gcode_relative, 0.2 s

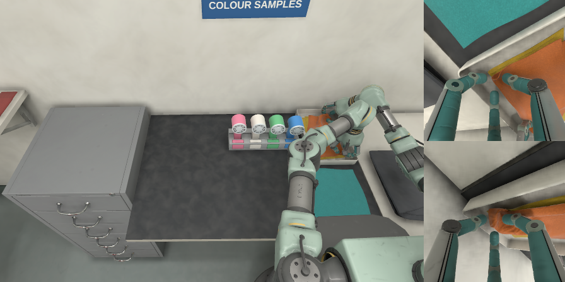R 768 -170 39, 46 25 -85, -47 88 0, 32, tips 0 -24 147, 21 12 147, -20 12 147. L 566 -171 32, 7 -18 -98, 4 98 -18, 32, tips 0 24 147, 20 -12 147, -21 -12 147. Base. Camera -50 390 892, 63 -1 -78, -4 -100 -2

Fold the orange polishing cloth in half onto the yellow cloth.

T1 G91 G1 X0.0 Y0.0 Z0.0 A0.0 B0.0 C0.0 S31.9
T2 G91 G1 X-0.4 Y0.1 Z-0.2 A0.0 B0.0 C0.0 S32.0
